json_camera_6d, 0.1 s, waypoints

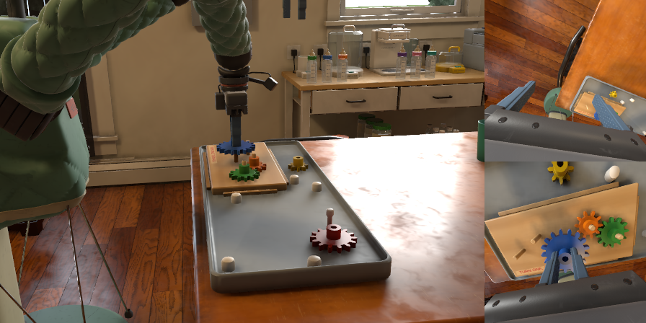R -15 -52 1175, 2 95 32, 12 31 -94, 23. L 149 -424 1427, 2 95 32, 26 30 -92, 110. Camera 420, -3 -95 -32
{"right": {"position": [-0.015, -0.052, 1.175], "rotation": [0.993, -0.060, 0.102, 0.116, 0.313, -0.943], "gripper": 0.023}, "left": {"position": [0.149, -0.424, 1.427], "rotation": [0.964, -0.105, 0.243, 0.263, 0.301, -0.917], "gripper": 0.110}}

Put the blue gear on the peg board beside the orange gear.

{"right": {"position": [-0.014, -0.030, 1.182], "rotation": [0.993, -0.061, 0.102, 0.116, 0.311, -0.943], "gripper": 0.000}, "left": {"position": [0.149, -0.424, 1.426], "rotation": [0.964, -0.106, 0.242, 0.263, 0.300, -0.917], "gripper": 0.110}}
